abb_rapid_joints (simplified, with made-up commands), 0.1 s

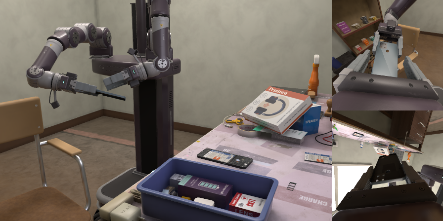R joints -17 79 3 44 -111 -94 30, 474 159 162, -53 81 -26, -73 -59 -35, 76. L joints 35 4 68 95 -83 -70 171, 434 194 184, 69 -66 -31, -73 -59 -36, 94. Torso joints 673. Camera 1339 1031 423, -81 -51 -28, -53 85 -1
T_ROB_R: MoveAbsJ [-17.4,79.1,3.3,43.8,-111.5,-93.5,29.8], v10, fine, tool0;
T_ROB_R: g_MoveTo 76.1;
T_ROB_L: MoveAbsJ [34.7,3.7,68.5,95.0,-82.8,-70.0,171.1], v10, fine, tool0;
T_ROB_L: g_MoveTo 93.7;
Set_torso [672.7];

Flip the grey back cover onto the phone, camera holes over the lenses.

T_ROB_R: g_MoveTo 72.2;
T_ROB_L: MoveAbsJ [33.8,6.2,69.1,92.9,-81.1,-69.8,170.1], v100, fine, tool0;
T_ROB_L: g_MoveTo 91.7;
